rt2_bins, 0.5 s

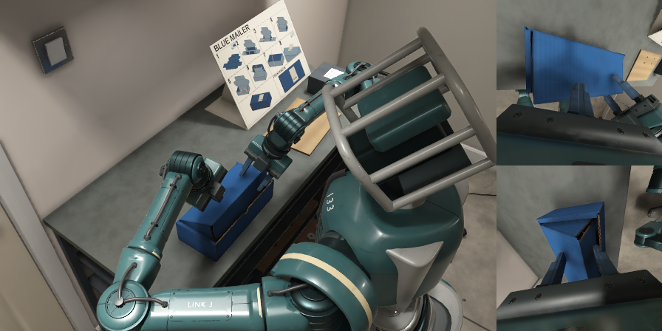R 402 -86 110, 35 20 -91, -93 -5 -37, 52. L 414 45 149, 3 -46 -89, 3 -89 46, 0. Base. Camera -71 588 979, 42 -57 -70, -80 -59 1

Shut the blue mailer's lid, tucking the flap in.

0 128 128 128 128 128 128 136 117 126 117 128 128 126 254 128 128 128
